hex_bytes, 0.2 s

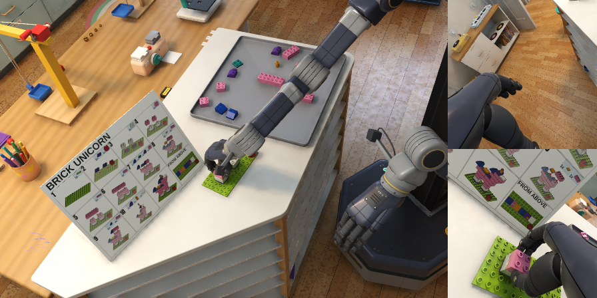R -159 1089 787, -1 100 0, -82 -1 58, 26, tips 15 29 123, 23 69 125, 6 70 124, -10 43 56, -22 42 51. L 182 903 474, 0 100 0, 87 0 50, 96, tips 15 12 123, 21 -106 124, 4 -106 125, -13 -107 122, -28 -104 102. Base. Camera 1139, -11 78 62, 99 14 0

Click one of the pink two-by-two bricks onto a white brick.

7FB7FC83A800800800E2E800800800800800800800800800800800800800800800800800800800800800000800800800800800800800800800800800800800800800800800800
